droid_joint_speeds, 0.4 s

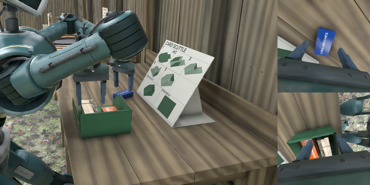R joints 122 36 -97 138 -63 80 9, 250 -101 138, -1 0 -100, -100 2 1, 65. L joints 113 51 -119 102 -78 76 -107, 466 259 55, 1 -1 -100, -46 89 -1, 86. Torso joints 259. Base. Camera 103 -971 474, 32 89 -33, 94 -33 3

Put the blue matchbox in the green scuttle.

[0.00, 0.00, 0.00, 0.00, 0.00, 0.00, 0.00, 0.41, -0.14, 0.00, -0.04, 0.02, -0.12, -0.14, 0.00, 0.35, 0.000, 0.000, 0.000, 0.000]
